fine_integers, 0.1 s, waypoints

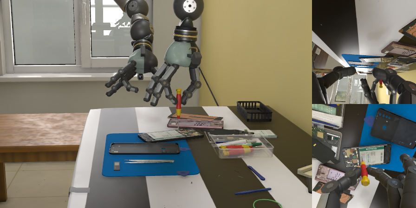R 433 83 804, -8 -1 -100, -94 -32 8, 5, tips 0 -13 144, 23 78 145, 0 11 146, -23 78 145. L 347 263 785, 0 -71 -70, 100 0 0, 29, tips 0 25 129, 23 -102 129, 0 -22 131, -23 -103 129. Base. Camera 307 -1061 1051, 6 97 -22, 100 -6 0
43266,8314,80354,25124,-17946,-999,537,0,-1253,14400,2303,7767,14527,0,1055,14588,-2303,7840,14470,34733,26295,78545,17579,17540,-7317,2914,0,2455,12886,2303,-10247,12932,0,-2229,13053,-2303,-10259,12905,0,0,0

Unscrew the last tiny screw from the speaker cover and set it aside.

43718,8029,80254,25177,-17884,-955,0,0,629,13495,2303,7770,14454,0,-2023,12803,-2303,7808,14484,34754,26359,78572,17619,17562,-7285,2991,0,2524,12891,2303,-10214,12949,0,-2222,13048,-2303,-10199,12963,6,-54,1
